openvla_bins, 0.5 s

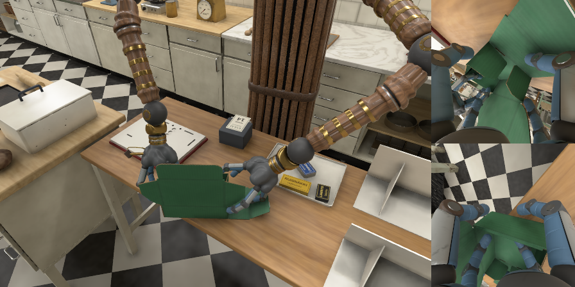R -188 171 1046, 5 96 26, 74 -21 64, 75, tips 0 -50 179, 49 0 178, -1 45 177, -50 0 178. L 61 166 1034, -70 51 49, 70 61 37, 134, tips 0 69 179, 85 0 179, 0 -85 179, -85 0 179. Base. Camera 863, -3 -76 -65

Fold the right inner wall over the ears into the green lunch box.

128 128 128 128 128 128 97 128 128 128 128 128 128 128 131 129 128 128 128 128 128 128 128 128 128 230 128 141 125 128 128 128 128 128 128 128 128 128 128 128 128
